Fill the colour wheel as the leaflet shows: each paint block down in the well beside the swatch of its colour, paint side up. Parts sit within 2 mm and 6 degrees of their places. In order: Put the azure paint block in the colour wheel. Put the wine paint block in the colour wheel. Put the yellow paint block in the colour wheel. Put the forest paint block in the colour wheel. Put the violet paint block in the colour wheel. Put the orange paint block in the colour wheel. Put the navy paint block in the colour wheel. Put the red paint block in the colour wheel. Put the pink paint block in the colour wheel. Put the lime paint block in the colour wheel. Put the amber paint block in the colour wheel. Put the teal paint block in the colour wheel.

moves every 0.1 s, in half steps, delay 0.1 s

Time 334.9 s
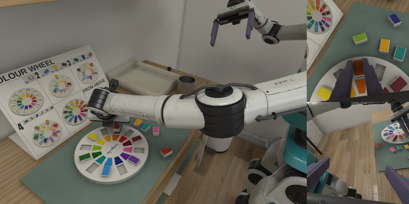C535 R578559443473552419426542552128e658566503 L470631394502581558600500497023e533555323

L500514500
L500514500
hold
hold
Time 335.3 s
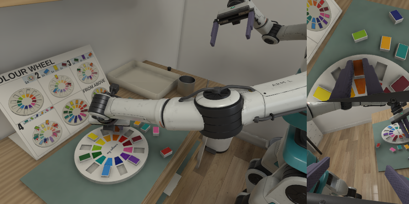C535 R578559443473552419426542552128e658566503 L470634394502581558600500497023e534556324

L500504500
hold
L500504500500502498510
hold
hold
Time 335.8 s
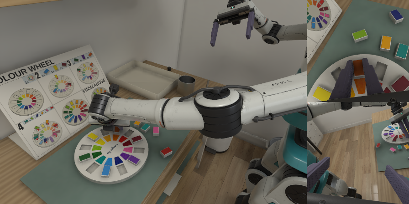C535 R578559443473552419426542552128e658566503 L470634394502581558600500496023e533557325

hold
hold
L500498500
hold
hold
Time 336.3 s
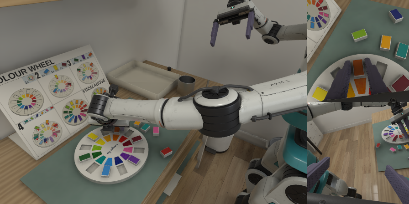C535 R578559443473552419426542552128e658566503 L470634394503582558600499496033e533557326

L500484500
L500470502
L507468507500498502500
L517472516500496500500
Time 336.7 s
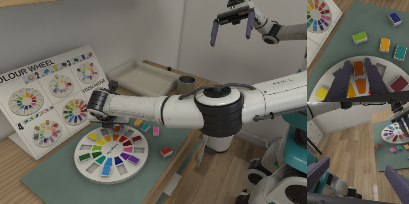C535 R578559443473552419426542552128e658566503 L470630394502581558600500496033e533555324

L531478529500492500500
L546484547500490500500
L558492560500488500500e501476480
L563496563500486500500
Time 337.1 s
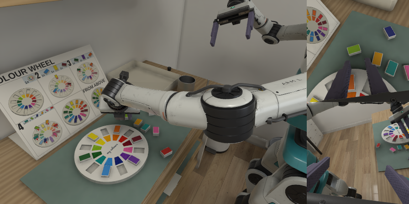C535 R578559443473552419426542552128e658566503 L478626402498582558600500503033e534551317

L563500565500486500500
L565500567500486498500
L565504567500486498500
L563508563502486500500
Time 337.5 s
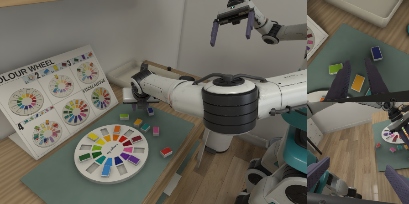C535 R578559443473552419426542552128e658566503 L492626417492582557599500514033e533546317

L551512551502490500500
L536514537500492498500
L519510519
hold
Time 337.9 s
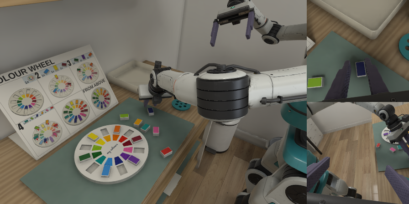C535 R578559443473552419426542552128e658566503 L502629427488582556598500521033e532545323

hold
hold
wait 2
L500502498
hold
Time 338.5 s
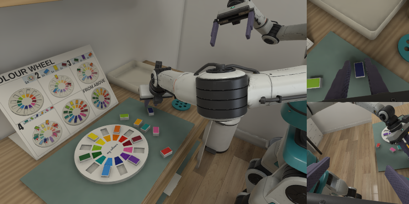C535 R578559443473552419426542552128e658566504 L502629427488582556598500521033e532545323

hold
hold
L500516500
L500532502
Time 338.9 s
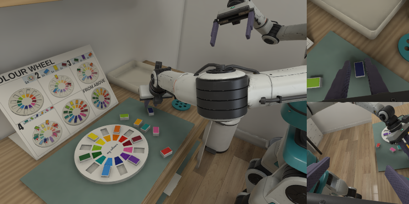C535 R578559443473552419426542552128e658566504 L502629427488582556598500521033e532545323

L500534502
L498526500
hold
L500504500
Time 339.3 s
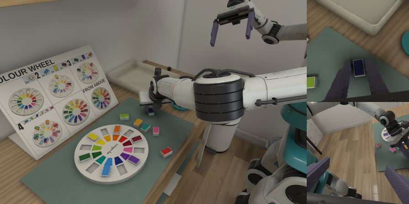C535 R578559443473552419426542552128e658566504 L502636427488582556598500521033e532548325

L500500500
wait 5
L500498500
hold
hold
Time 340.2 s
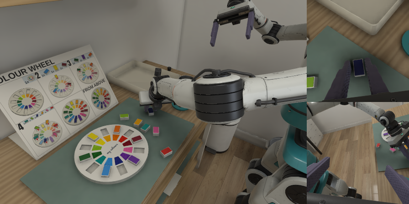C535 R578559443473552419426542552128e658566504 L502636427488582556598500521033e532548325

hold
L500500500500500500467
hold
hold
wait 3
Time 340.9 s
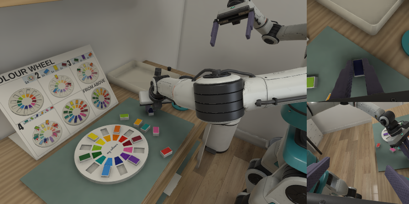C535 R578559443473552419426542552128e658566503 L502636427488582556598500521023e532548325

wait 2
L500482500e499484496
L500464498
L499456492500498500500
L494462477
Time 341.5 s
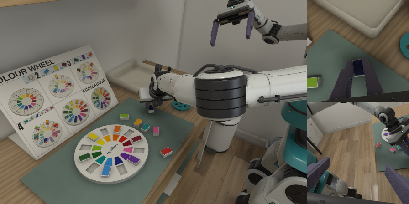C535 R578559443473552419426542552128e658566503 L502631427488582556598500521023e532546324

L487468456502496500500
L479476434502494500500
L475488419500492500500
L473498409500490500500
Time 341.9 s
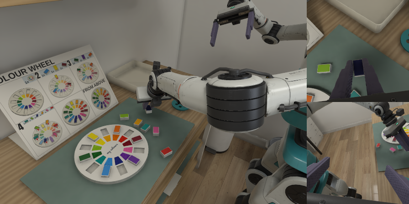C535 R578559443473552419426542552128e658566503 L499624415485581556597500525023e534542314

L473502407500492500500
L473500407500492500500
L471500407500490500500
L471500407498490500500
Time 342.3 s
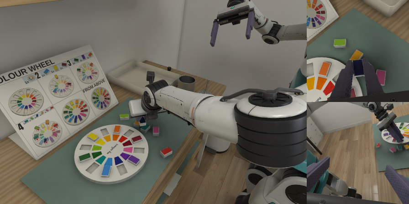C535 R578559443473552419426543552128e658566503 L493624394481581555595500532023e541542299

L471502405498490498500
L471500405500492498500
L471500407500492500500
L473502407500490500500
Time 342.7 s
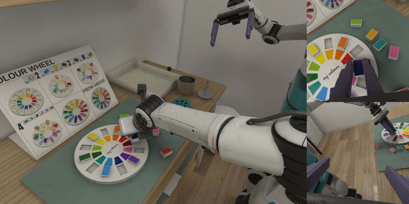C535 R578559443473552419426542552128e658566503 L486624373478582554592500539023e549542287

L473506407500490500500
L473510409498490500500
L478516427498492500500
L484520450500494500500
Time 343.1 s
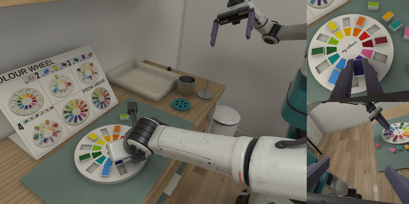C535 R578559443473552419426542552128e658566503 L481626353474582551589500545023e555541280

L492514473
hold
L500500500
hold
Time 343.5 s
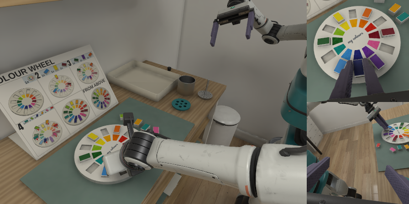C535 R578559443473552419426542552128e658566503 L479628348473582551588500547023e556541279

hold
hold
L500512500
L500522500500502500500
L500522500
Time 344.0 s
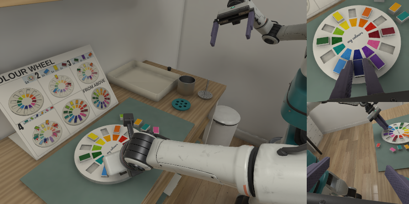C535 R578559443473552419426542552128e658566503 L479630348473582551588500547023e556541280

L502516500
L502514500
L500512500
L500508500
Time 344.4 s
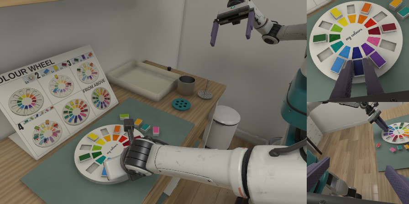C535 R578559443473552419426542552128e658566503 L479634348473582551589500546023e555542281

hold
hold
L500502500500500500510
hold
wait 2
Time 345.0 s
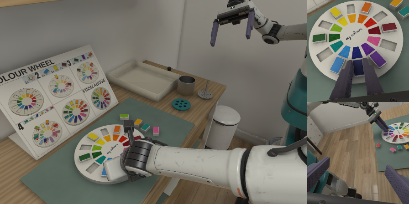C535 R578559443473552419426542552128e658566503 L479634348473581551589500546026e554542281

hold
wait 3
L500486500500500500512
L502472500
L509468505
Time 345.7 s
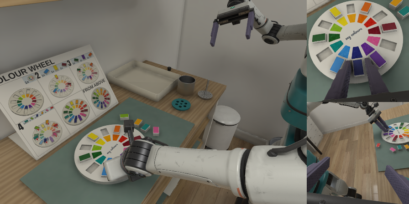C535 R578559443473552419426542552128e658566503 L479633348473582551589500546033e555542281

L523470515500498500500
L545478525498496500500
L566484536498494500500
L582492544500492498500
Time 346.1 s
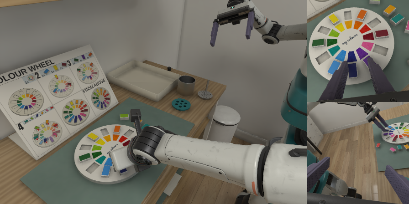C535 R578559443473552419426542552128e658566503 L485627351472582550588500548045e559540277

L591500548500492498500
L595506550498492498500
L591508550498492498500
L573512541500494498500
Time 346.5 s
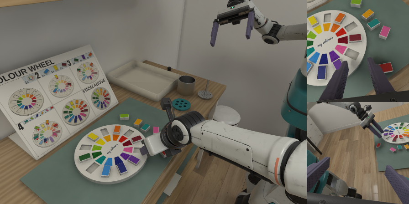C535 R578559443473552419426543552128e658566503 L504626362470583547585501553045e564539274

L551516528500496498500
L527512514
hold
hold
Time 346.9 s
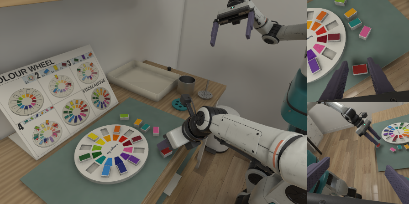C535 R578559443473552419426542552128e658566503 L516629368468583546583501556045e562539275

hold
L500518500
L500532500
L500534500
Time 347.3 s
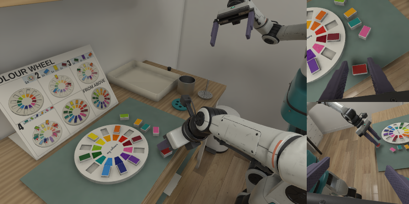C535 R578559443473552419426542552128e658566503 L516630368469583546583500556045e561540275

L502526500
L502514500
hold
hold
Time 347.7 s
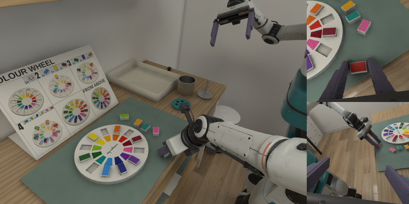C535 R578559443473552419426542552128e658566503 L517636368469583546583500556045e559541277

L500500500502500498460
L500500500502500498460
L498500500500500500460
hold
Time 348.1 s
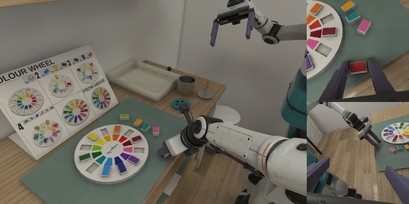C535 R578559443473552419426542552128e658566503 L517636368470583546583499556045e559541277

L500500500500500500463
hold
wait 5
L500480500
L498460500
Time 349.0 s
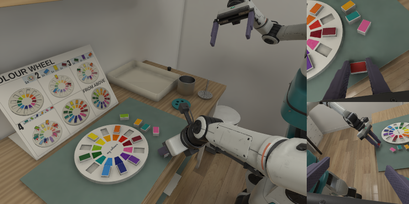C535 R578559443473552419426542552128e658566503 L517636368470583546583499556037e559541277

L489456506500496500500
L478462514500492500500
L456472527500486500500
L433480539500478500500
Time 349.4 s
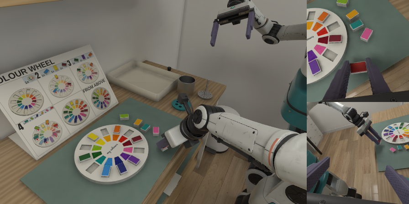C535 R578559443473552419426542552128e658566503 L514627370468583545581499558037e561540276

L416490548500472502500
L409498551498470502500e434514569
L407504551500470500500
L409508549500470502500
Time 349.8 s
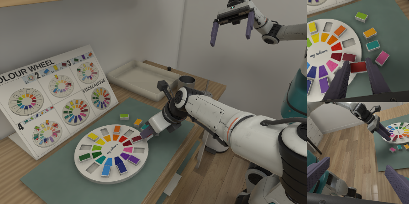C535 R578559443473552419426542552128e658566503 L497625380460584538568499573037e548543288

L429516540500476502500
L450518528500484502500
L474512514500490502500
L490504504
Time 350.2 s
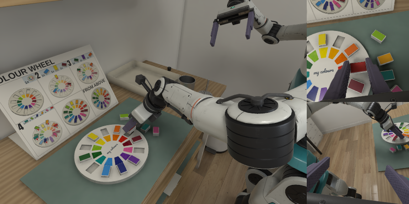C535 R578559443473552419426542552128e658566504 L481628389454583530554499584037e539547302

hold
hold
L502512500
L504524499500500498500
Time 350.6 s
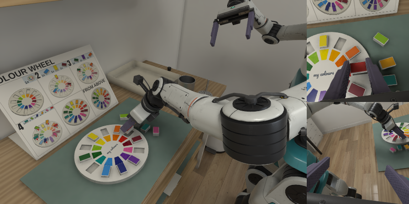C535 R578559443473552419426542552128e658566503 L480628389453583530553500585037e539547304

L502524500
L500516500
L500512500
L500514500
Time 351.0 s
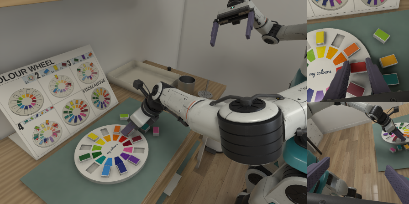C535 R578559443473552419426542552128e658566503 L480633389453583529553499585037e538549305

hold
hold
hold
L500502500500500500510
L500502500500500500508
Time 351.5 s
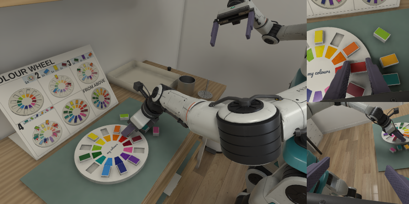C535 R578559443473552419426542552128e658566503 L480634389453583530553499585037e538550305

hold
hold
L500500500
hold
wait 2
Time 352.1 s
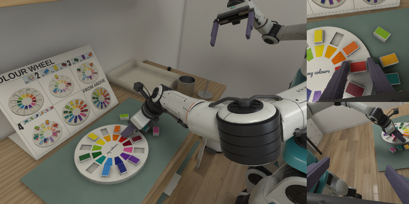C535 R578559443473552419426542552128e658566503 L480635389453583530553499585045e538550305

L500486500
L500470500e499482496
L502466502500504500500
L509472503500510500500
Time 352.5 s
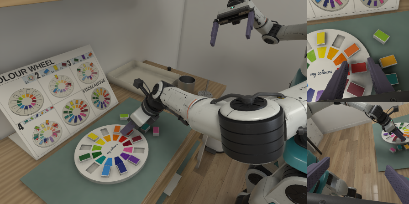C535 R578559443473552419426542552128e658566503 L480630389453583530553499585045e538548304

L517478505500518500500
L523482506500524500500
L528490508500530500500
L532498509500534500500
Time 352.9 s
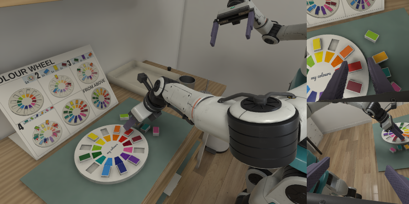C535 R578559443473552419426542552128e658566503 L484626390458583536565500576045e540545301

L534500509500536500500
L533500507500536500500
L534500509500534500500
L534500509500534500500
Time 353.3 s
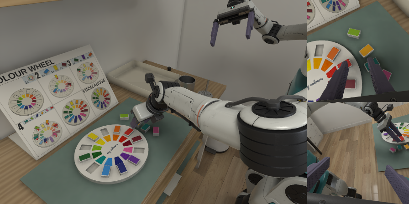C535 R578559443473552419426542552128e658566503 L492626392469583546583500555045e542544297

L533500507500536500500
L533500507500536498500
L533500507500536498500
L535502507500536500500
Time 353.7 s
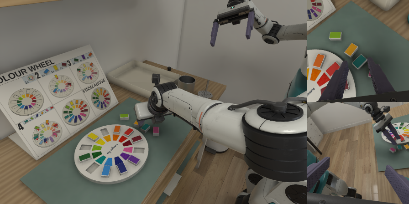C535 R578559443473552419426542552128e658566503 L499626394483583553595500531045e543544295

L535506507500536500500
L533508505500534500500
L527512504500528500500
L521514503500520500500
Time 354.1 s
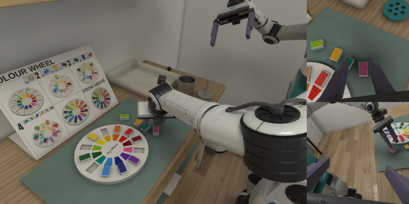C535 R578559443473552419426542552128e658566503 L507627395497583555600500505045e543545296

L511510502500510500500
hold
hold
L500500498500500500488
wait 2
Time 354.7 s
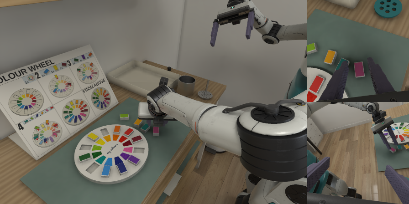C535 R578559443473552419426542552128e658566503 L509629395501583556600500499045e542546296

hold
hold
hold
L500504500
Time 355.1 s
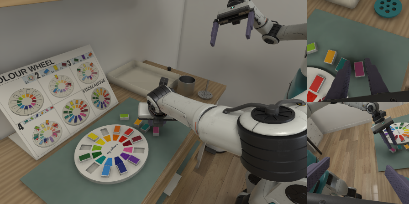C535 R578559443473552419426542552128e658566503 L509629395501583556600500499033e542546296

L500518500
L500532502e492502513
L498532502e494504511
L498524500
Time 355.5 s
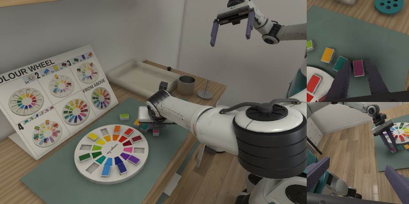C535 R578559443473552419426542552128e658566503 L509634395501583555600499499033e542547298

L502516498
hold
hold
L500500500498498500467
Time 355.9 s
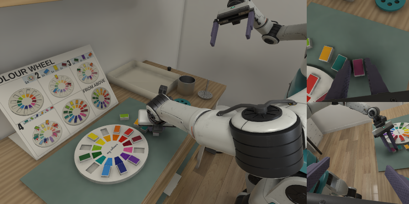C535 R578559443473552419426542552128e658566503 L509636395501583556600500499033e541548299

hold
hold
hold
hold
